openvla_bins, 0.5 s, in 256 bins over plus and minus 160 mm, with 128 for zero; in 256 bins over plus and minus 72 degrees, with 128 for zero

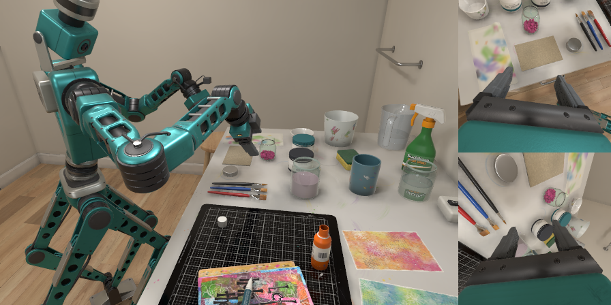R 77 -34 934, 41 50 77, 15 -86 48, 70. L -58 -115 1170, 59 81 3, -59 45 -67, 86. Camera 532, -3 -89 -45

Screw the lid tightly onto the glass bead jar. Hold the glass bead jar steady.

121 132 147 103 111 111 190 153 138 119 125 123 124 233
